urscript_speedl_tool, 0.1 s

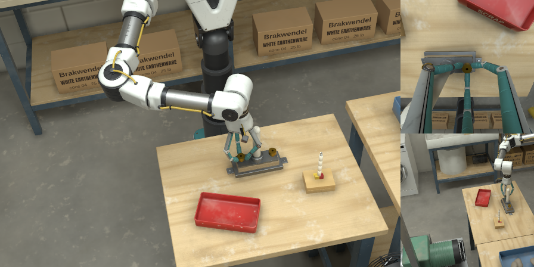R 8 1455 1238, 0 100 0, -94 0 35, 20, tips 0 -18 199, 14 9 199, -13 8 199. Camera 1519, -6 73 68, 100 8 0

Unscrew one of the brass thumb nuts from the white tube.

speedl(in_tool([0.000, 0.000, 0.000, 0.00, 0.00, 0.00]), a=5)
rq_move(248)
set_thumb([0.000, 0.019, -0.009])
set_index([-0.029, -0.012, -0.010])
set_middle([0.021, -0.011, -0.010])
